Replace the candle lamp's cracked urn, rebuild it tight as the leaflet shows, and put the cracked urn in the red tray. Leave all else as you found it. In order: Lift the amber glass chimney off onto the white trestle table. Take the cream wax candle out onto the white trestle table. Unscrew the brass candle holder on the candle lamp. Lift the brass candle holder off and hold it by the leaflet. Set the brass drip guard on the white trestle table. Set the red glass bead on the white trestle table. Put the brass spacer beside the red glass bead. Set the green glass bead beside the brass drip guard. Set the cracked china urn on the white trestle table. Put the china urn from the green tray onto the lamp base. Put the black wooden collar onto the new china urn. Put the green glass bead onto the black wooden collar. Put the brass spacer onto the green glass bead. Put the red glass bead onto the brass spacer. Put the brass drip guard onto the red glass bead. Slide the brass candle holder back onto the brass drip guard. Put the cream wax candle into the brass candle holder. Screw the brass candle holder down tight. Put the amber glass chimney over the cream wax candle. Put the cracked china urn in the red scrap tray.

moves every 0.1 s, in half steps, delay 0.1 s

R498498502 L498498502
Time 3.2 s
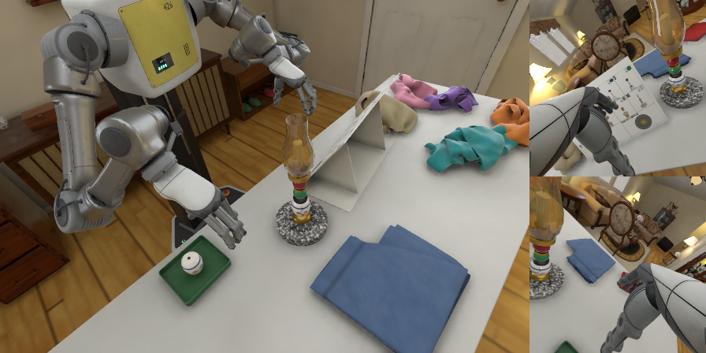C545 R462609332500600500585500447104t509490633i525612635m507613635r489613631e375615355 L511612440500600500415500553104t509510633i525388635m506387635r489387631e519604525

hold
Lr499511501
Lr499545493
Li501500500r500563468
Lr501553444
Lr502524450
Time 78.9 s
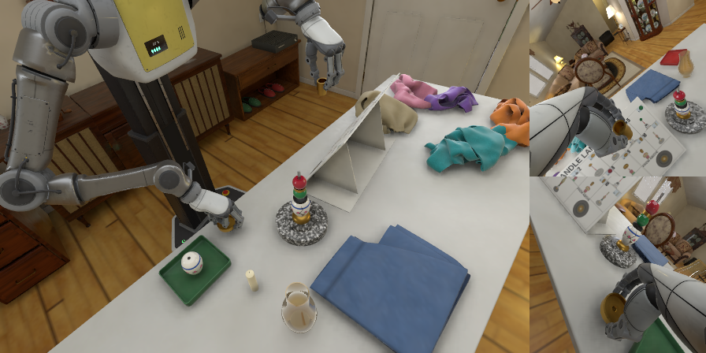C545 R452666374500600500597500475052t513515634i526583635m507583635r489546560e341601365 L531584421500600500434500575020t516467634i526429635m508432636r489453560e541541526

Rt500515498 Lt497482494
Rt500515498 Lt497482494
Rt500515498 Lt497482494
R498500502t500515498 Lt497482494
R498502502t500515498 Lt497482494
R500506502t500515498 Lt497482494
R500508502t500514499i499493499m500493499 Lt497482494
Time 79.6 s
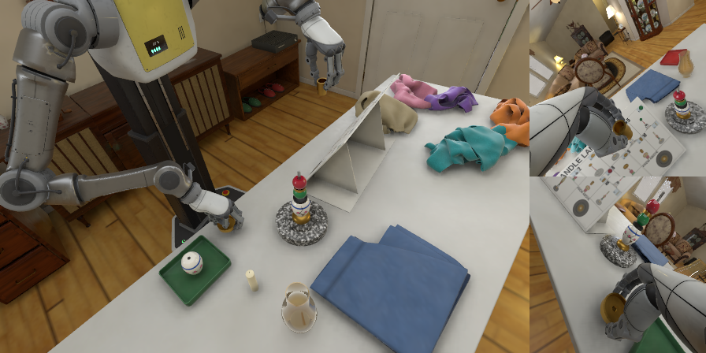C545 R452667374500600500597500475052t513515634i526583635m507583635r489546560e341601366 L531584421500600500434500575020t516467634i526429635m508432636r489453560e541541526

R500508502498500500500t500506500i500497500m500497500 Lt496482494
R500506502t500500499i500501500m500501500 Lt496482494
R498502502t500500499 Lt496482494
R498500502t500499500i500501500 Lt496482494
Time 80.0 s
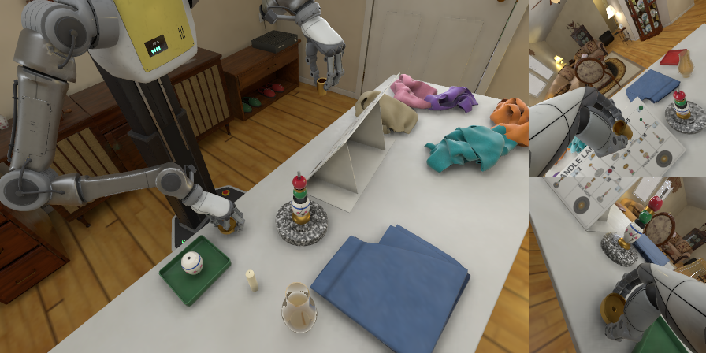C545 R452669373500600500597500475055t513514634i526584636m507585636r489546560e342602367 L531584421500600500434500575020t516467634i526429635m508432636r489453560e541541526

Ri500501500m500501500 Lt496482494
Rt500499500i500502500m500502500 Lt496482494
Rt499496500i500506500m500507500r500499502 Lt496482494
Ri500506500r500499505 Lt496482494
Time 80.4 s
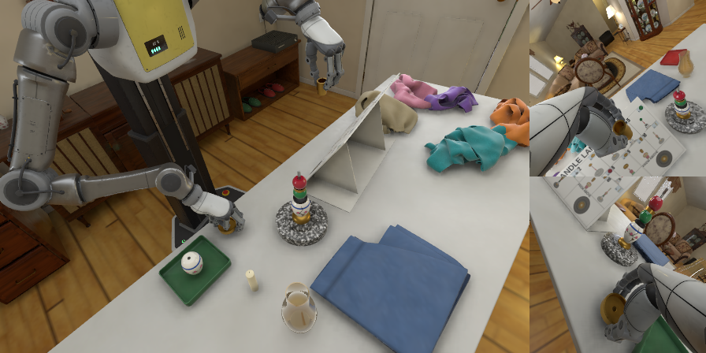C545 R452669374500600499597500475058t512512634i526586635m507586635r489546560e341602367 L531584421500600500434500575020t516467634i526429635m508432636r489453560e541541526

Rt500498500r500497507 Lt496482494
Rr500498507 Lt496482494
R500480502r500499506 Lt496482494
R500452500t500502500i499499500m500499500r500500504 Lt496482494
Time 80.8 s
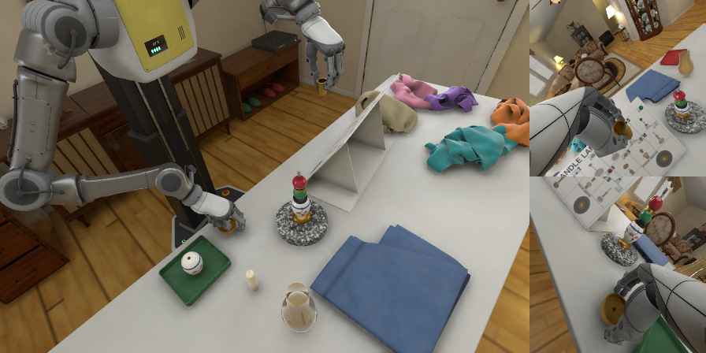C545 R452668374500600499597500475066t512510634i526591635m507592635r489543569e341602366 L531584421500600500434500575020t516467634i526429635m508432636r489453560e541541526

R515430493t501505500i499496500m500496500 Lt496482494
R533416484t501506500i500495500m500495500 Lt496482494i498512496
R554416476i500495500m500495500 Lt496482494
R566422471t501504500i500495500m500495500 Lt496482494
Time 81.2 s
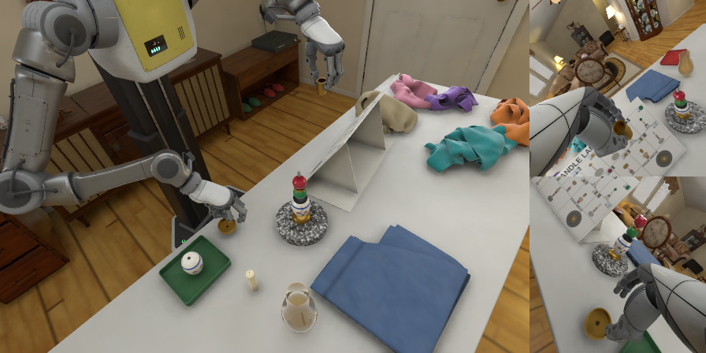C545 R457653371500600499597499475057t513515634i526587636m507588635r489543571e344598360 L531584421500600500434500575020t516467634i526429635m508432636r489453560e541541526

R574422473t501504500i500495500m500495500e584478446 Lt496482494
R578420480 Lt496482494
R577420488t500503500 Lt496482494
R577420494t500499500 Lt496482494
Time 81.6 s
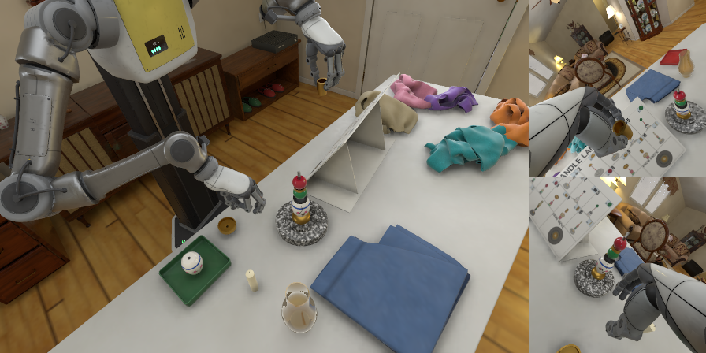C545 R476634365500600499597500475047t513519634i526582636m507582635r489543571e366593347 L531584421500600500434500575020t516467634i526429635m508432636r489453560e541541526

R576422502t500499500m500499500 Lt496482494
R578422510t500501500 Lt496482494
R579422518 Lt496482494
R576422524 Lt496482494
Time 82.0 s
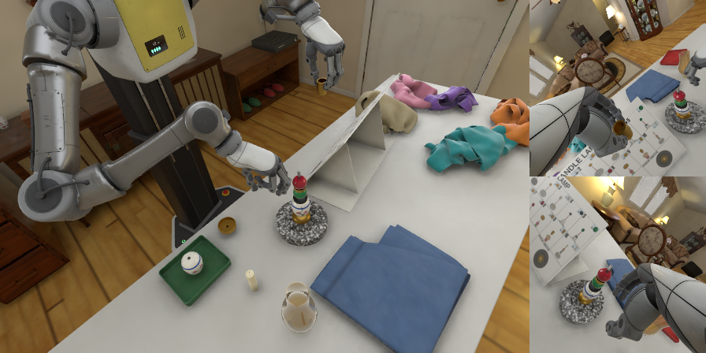C545 R491620365500600500597500475046t513519634i526582636m507581635r489543571e382591344 L531584421500600500434500575020t516467634i526429635m508432636r489453560e541541526

R574428529 Lt496482494
R572440535 Lt496482494
R554474530e567488511 Lt496482494i498511497
R529516518 Lt496482494
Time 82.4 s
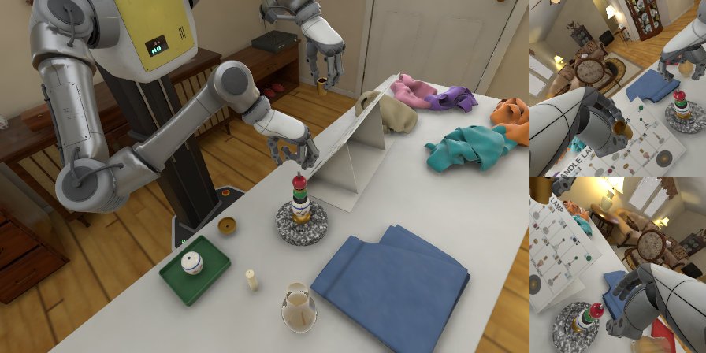C545 R508606372500600499597500475045t514520634i526582636m507581635r489543571e407585344 L531584421500600500434500575020t516467634i526429635m508432636r489453560e541541526

R508526507 Lt496482494
R498512502502500498500 Lt496482494
Lt496482494
R498500500 Lt496482494
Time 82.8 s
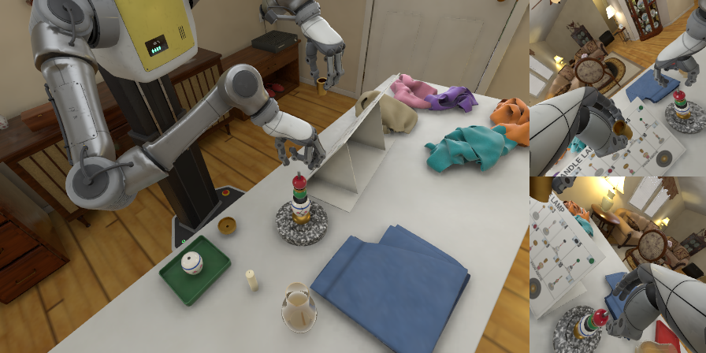C545 R510610373500600500597500475045t514520634i526582636m507581635r489543571e408587345 L531584421500600500434500575020t516467634i526429635m508432636r489453560e541541526

Lt496482494
R498512502 Lt496482494
R498530500 Lt496482494
R498546500 Lt496482494
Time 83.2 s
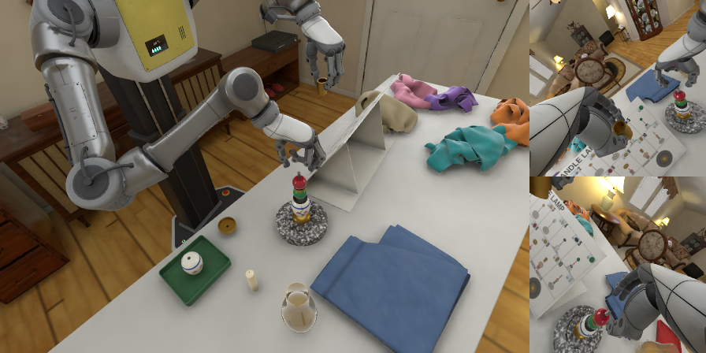C545 R510613373500600500597500475045t514520634i526582636m507581635r489543571e406589346 L531584421500600500434500575020t516467634i526429635m508432636r489453560e541541526

R498554500 Lt496482494
R498552502 Lt496482494
R498540502i500499500m500499500 Lt496482494
R498526502t500503501i500495500m500496500 Lt496482494
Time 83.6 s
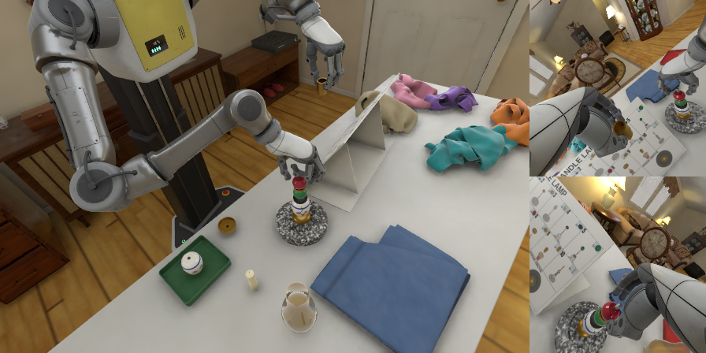C545 R510623373500600500597500475045t514520634i526582636m507581635r489543571e404592349 L531584421500600500434500575020t516467634i526429635m508432636r489453560e541541526

R498514502t501504501i500495500m500495500 Lt496482494
R498506502t501504500i500495500m500495500 Lt496482494
Rt501505500i500495500m500495500 Lt496482494
Rt500501500i500495500m500495500 Lt496482494
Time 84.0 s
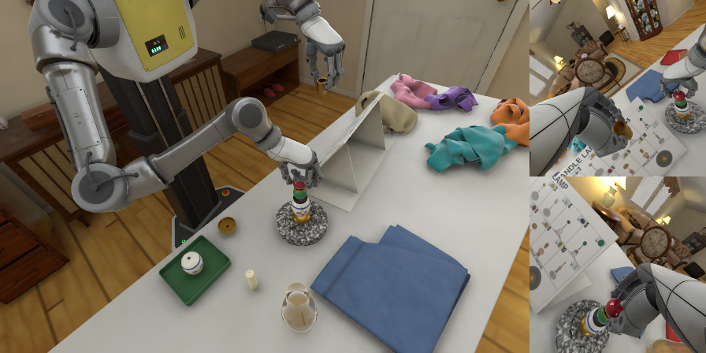C545 R510627373500600500597500475035t514524634i526575636m507575635r489543571e403594350 L531584421500600500434500575020t516467634i526429635m508432636r489453560e541541526

Ri500494500m500495500 Lt496482494
Rt500502500i500499500m500499500 Lt496482494
Rt501509498i500498499m500498499r500500499 Lt496482494
Rt502515497i499496499m499496498r500500497 Lt496482494
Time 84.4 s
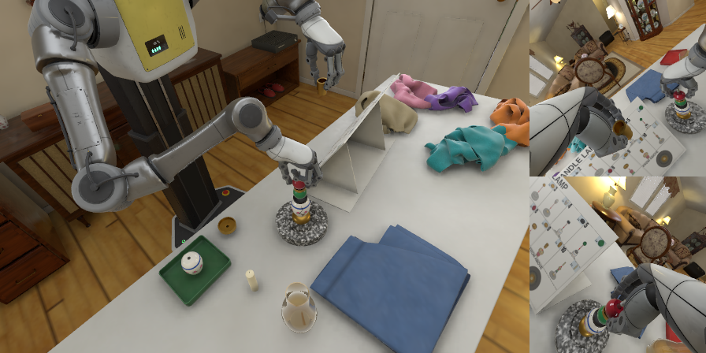C545 R510627373500600500597500475033t514524635i526572636m507573636r489543571e403594350 L531584421500600500434500575020t516467634i526429635m508432636r489453560e541541526

Rt502517496i499493498m499493497 Lt496482494
Rt501516496r500500497 Lt496482494
R498498500t501516497i499492498m500493498r500500497 Lt496482494
Rt501516497r500500497 Lt496482494
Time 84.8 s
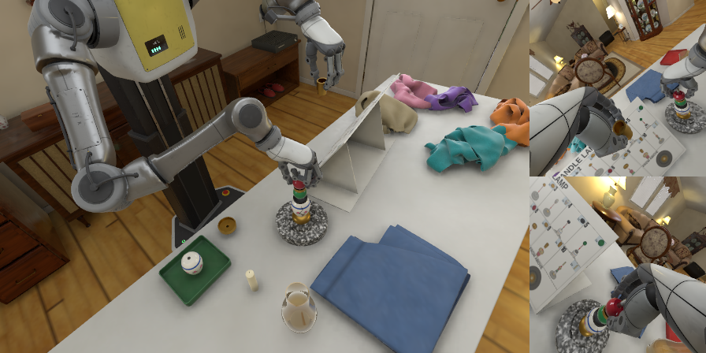C545 R510627373500600500597500475031t514526634i526572635m507573635r489544567e403594350 L531584421500600500434500575020t516467634i526429635m508432636r489453560e541541526

Rt501516497r500500497 Lt496482494
R498492502t501516496r500501497 Lt496482494
R498470502t501516496r500501497 Lt496482494
R498446502t501516496r500501497 Lt496482494
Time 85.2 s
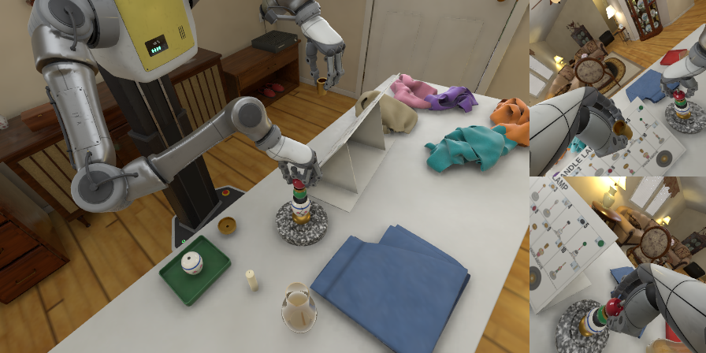C545 R510624373500600500597500475031t514526634i526572635m507573635r489544563e403593349 L531584421500600500434500575020t516467634i526429635m508432636r489453560e541541526

R500434502t501515496r500501498 Lt496482494
R494430500t501515496e520466477 Lt496482494
R478430494t501516496r500502499 Lt496482494
R457450487t501515497 Lt496482494
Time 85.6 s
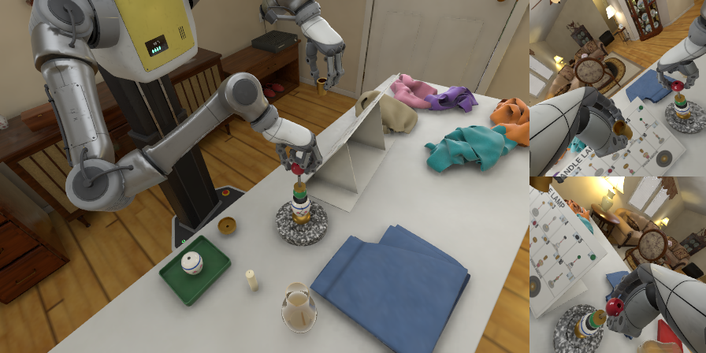C545 R508610372500600500597500475031t514526634i526572635m507573635r489546561e405587345 L531584421500600500434500575020t516467634i526429635m508432636r489453560e541541526

R435496479t501515497 Lt496482494
R420538474t501515497 Lt496482494
R416556472t501515497 Lt496482494
R418560472t500515497 Lt496482494
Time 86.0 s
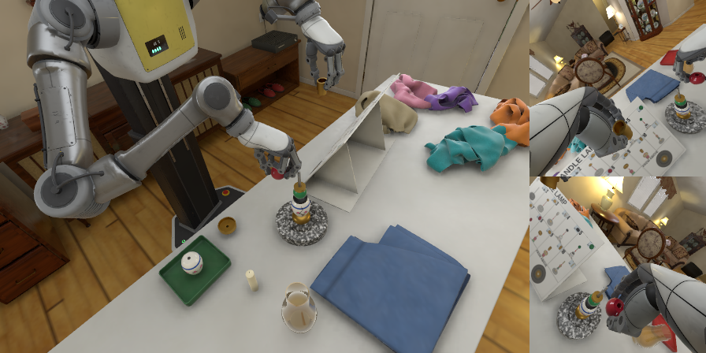C545 R494613368501600500597500475031t514526634i526572635m507573635r489547560e393588342 L531584421500600500434500575020t516467634i526429635m508432636r489453560e541541526

R420562474t500515496 Lt496482494
R426564477t500515496 Lt496482494
R441564482t500515496 Lt495482494
R457566487t500515497 Lt495482494
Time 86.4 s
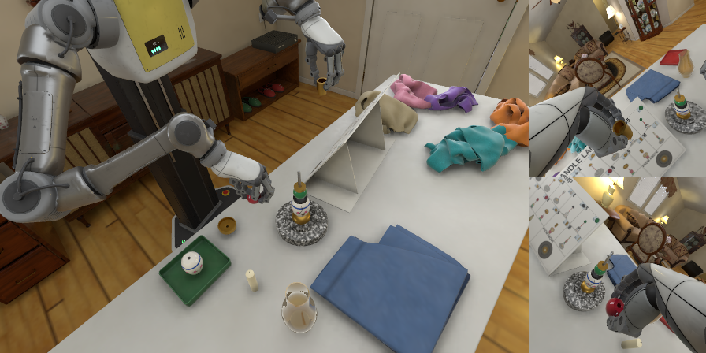C545 R477629361500600500597500475031t514526634i526572635m507573635r489547560e367590345 L531584421500600500434500575020t516467634i526429635m508432636r489453560e541541526

R474564494t500515497 Lt495482494
R486562499t500515497 Lt495482494
R494562502t500515497 Lt495482494
R498562502t500515497e499522520 Lt495482494
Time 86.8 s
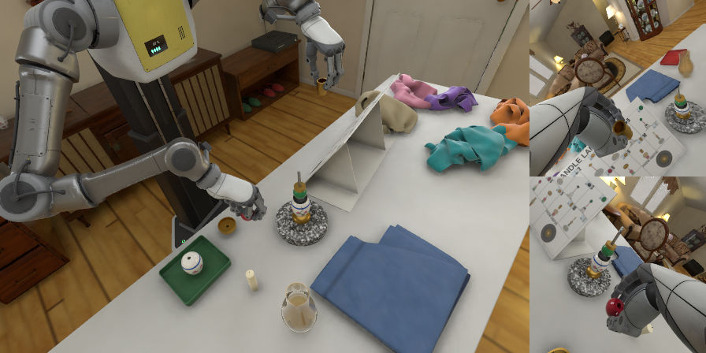C545 R473643360500600501597500475031t514525634i526572635m507573635r489547560e361595350 L531584421500600500434500575020t516467634i526429635m508432636r489453560e541541526

R498562502t500515497e501522520 Lt495482494
R498562502t500515496e500524522 Lt495482494
R498560502t500515496e502524524 Lt495483494
R498558502t500515496e504524524 Lt495483494
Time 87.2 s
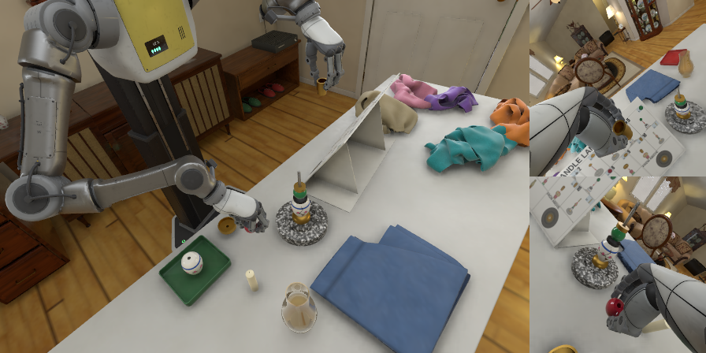C545 R473656360500600501597500475031t514526634i526572635m507573635r489547560e361598353 L531584421500600500434500575020t516467634i526429635m508432636r489453560e541541526

R498554502t500515497e504522522 Lt495482494
R500544502t500515497e507518519 Lt495482494
R500522502t500515497e505510510 Lt495482494
R498504502t500515497e504504502 Lt495483494
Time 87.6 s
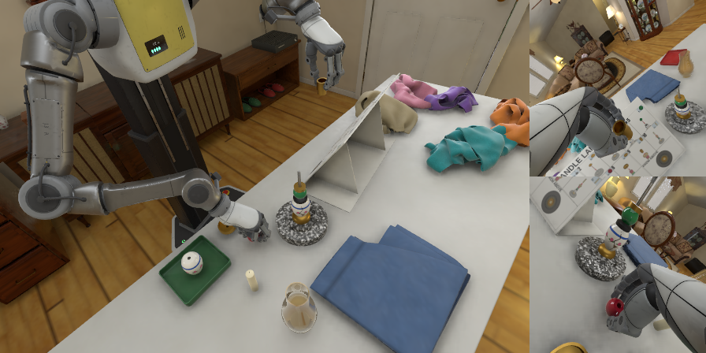C545 R473667360500600501597500475031t514525634i526572635m507573635r489547560e361603358 L531584421500600500434500575020t516467634i526429635m508432636r489453560e541541526

Rt500515497e502500500 Lt495483494
Rt499515497 Lt495483494
R500498502498500500500t499515496 Lt495483495
R500502502t499515496 Lt495483495
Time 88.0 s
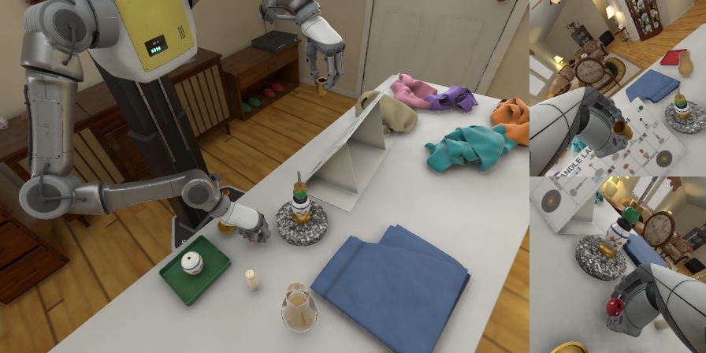C545 R473667360500600500597500475031t514525634i526572635m507572635r489547560e361603359 L531584421500600500434500575020t516467633i526429635m508432636r489453560e541541526

R498504502t499515496 Lt495483495
R498506502t499515497 Lt495482495m499505498
R500508502t499510498i499495499m500495498 Lt495482495
R500508502t500502500i500499500m500499500 Lt495482494
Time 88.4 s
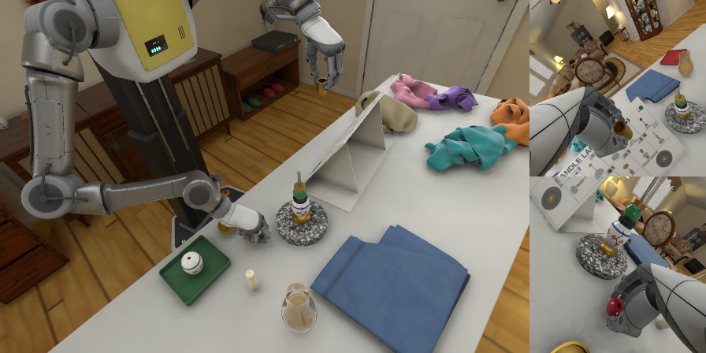C545 R473669360500600500597500475031t514525634i526572635m507572635r489547560e362604359 L531584421500600500434500575020t516467634i526429635m507432635r489453560e541541526

R498504502t500499500i500501500m500501500 Lt495482494
Lt495482494
Ri500501500m500501500 Lt495483494
Rt500499500i500501500m500501500 Lt495483494m500506498
Rt499497500i500504500m500504500 Lt495483494
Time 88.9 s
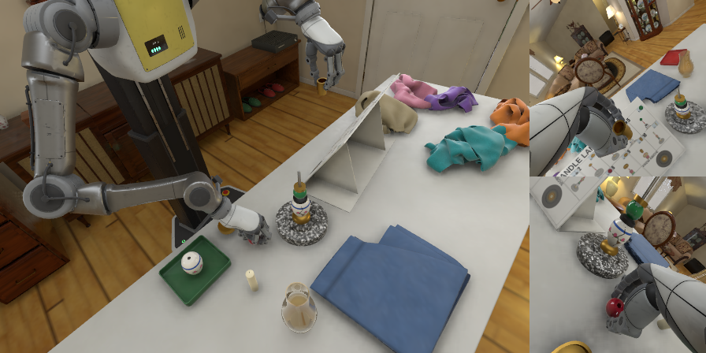C545 R473670360500600500597500475034t514524634i526574636m507574636r489547560e361604360 L531584421500600500434500575020t516467634i526429635m507432635r489453560e541541526

Rt499493500i500508500m500508500r500498504 Lt495483494
Rt499496500m500506500r500497507 Lt495483494
Rt500499500i500504500r500497507 Lt495483494
Rr500499506 Lt495483495m500505498
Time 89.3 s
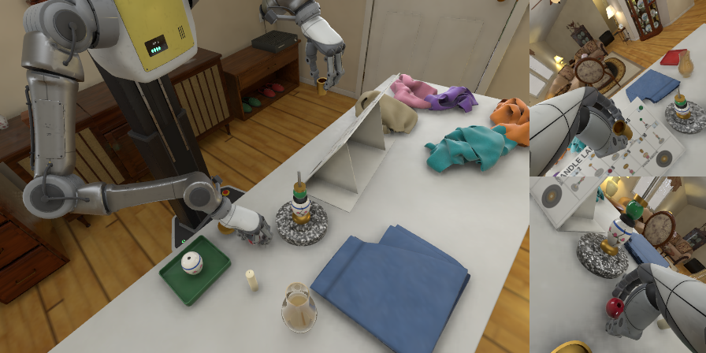C545 R473670360500600500597500475047t513518634i526582636m507581636r489544566e361604360 L531584421500600500434500575020t516467633i526429635m507432636r489453560e541541526

R500480502r500500504 Lt495483495
R500454502r500500503 Lt494483495
R508430499 Lt494482494
R516418495t500502500i500498500m500498500 Lt494482494
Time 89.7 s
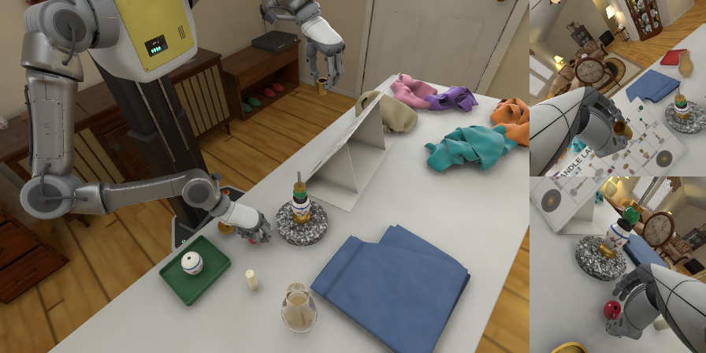C545 R473663360500600500597500475046t513519634i526582636m507581636r489543571e361602357 L531584421500600500434500575020t516467634i526429635m507432635r489453560e541541526

R537414491 Lt494482494
R555416486t501507499i499496499m500496499r500500499e563470458 Lt494483494
R565418489t500502500i500498500m500499500r500500501e575470461 Lt494483494
R566416497e579474468 Lt494483494
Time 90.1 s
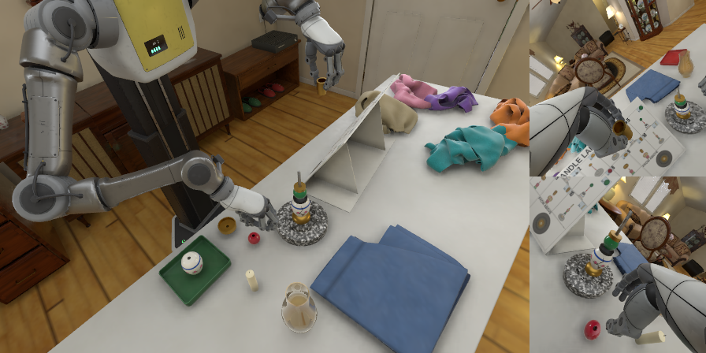C545 R481648358500600499597500475041t514522634i526579636m507579636r489543571e369597350 L531584421500600500434500575020t516467634i526429635m507432635r489453560e541541526

R564414509r500500501 Lt494483495
R561414518 Lt494483495
R556414528 Lt494483495
R554414536 Lt494483494
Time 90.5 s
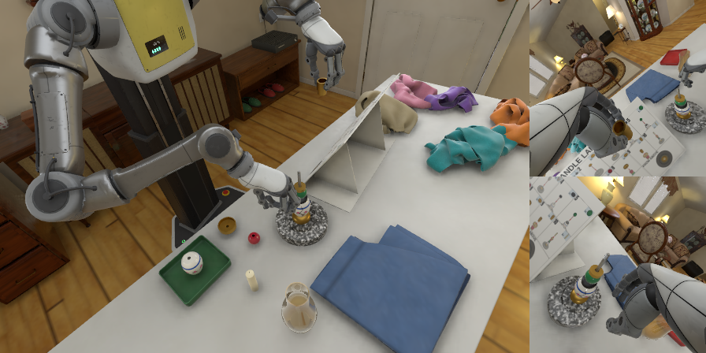C545 R495629359500600500597500475040t514523634i526578636m507579636r489543572e385592345 L531584421500600500434500575020t516467634i526429635m507432635r489453560e541541526

R549416546 Lt494483494
R544422551 Lt494483494
R533452549 Lt494483495
R521486538 Lt494483495
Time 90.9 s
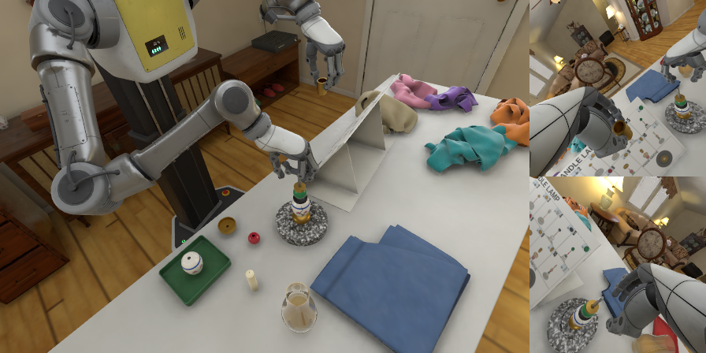C545 R508610369500600500597500475040t514523634i526578636m507579636r489543572e405588345 L531584421500600500434500575020t516467633i526429635m507432635r489453560e541541526

R511500521 Lt494483495
Lt493483494
Lt493483494
Lt493483494
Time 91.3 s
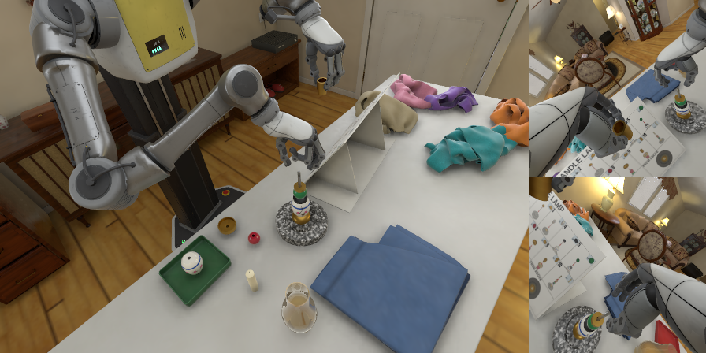C545 R510610373500600499597500475040t514523634i526578636m507579636r489543572e408588346 L531584421500600500434500575020t516467634i526429635m507432635r489453560e541541526

Lt493483495i498512496
Lt493483495
R498508502 Lt493483495
R498530502 Lt493482494i498511497
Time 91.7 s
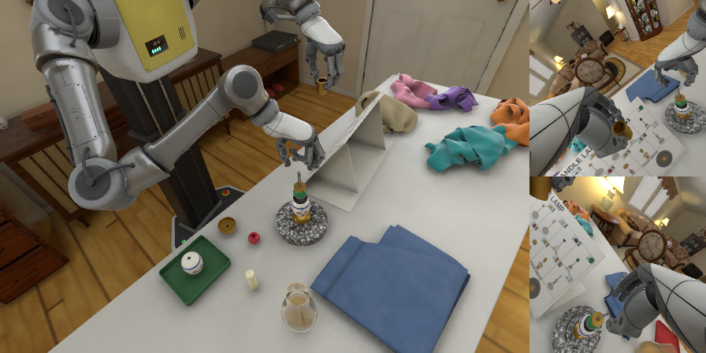C545 R510610373500600500597500475040t514523634i526578636m507579636r489543572e408588346 L531584421500600500434500575020t516468634i526430635m507432635r489453560e541541526

R498552500 Lt493482494
R498566500e481522515 Lt493482494
R496570502e481524515 Lt493482494
R496560502 Lt493482494
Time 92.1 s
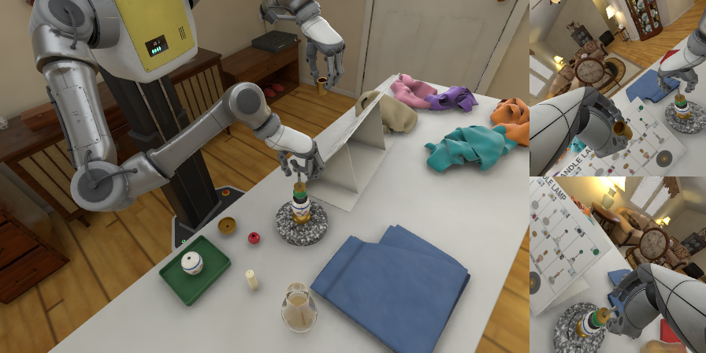C545 R510621373500600500597500475040t514523634i526578636m507579636r489543572e405592349 L531584421500600500434500575020t516468634i525429635m507432635r489453560e541541526

R498544502t501504500i500496500m500496500 Lt493482494
R498526502t501506500i500494500m500494500 Lt493482494
R498512502i500494500m500494500 Lt493482494
Rt501505500i500494500m500494500 Lt493482494
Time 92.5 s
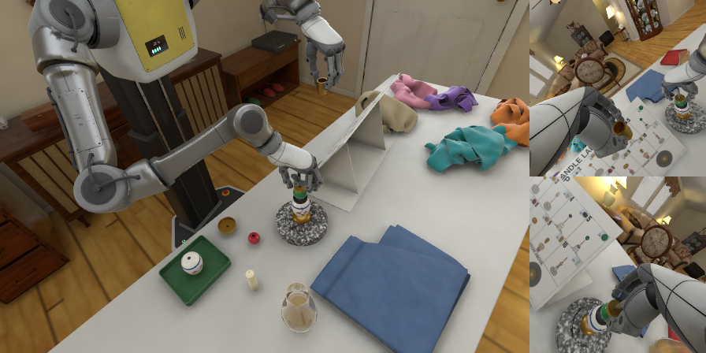C545 R510632373500600500597500475031t515527634i526574636m507574636r489543572e402596351 L531584421500600500434500575020t516468634i525429635m507432635r489453560e541541526

Rt500500499i500494500m500494500 Lt493482494
Ri500494500m500494500 Lt493482494
Rt500505499i499498499m500498499r500500499 Lt493482494
Rt501511499i499498499m500498498r500500498 Lt493482494
